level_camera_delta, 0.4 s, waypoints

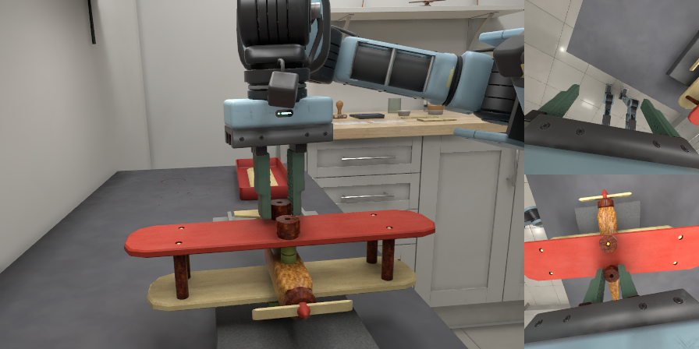R 16 142 456, 0 100 0, -97 0 -26, 25. L 219 86 177, 0 100 0, -37 0 93, 110. Base. Camera 288, -1 22 97, 100 3 0

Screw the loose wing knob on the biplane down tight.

R499500501500604501476 L500500500
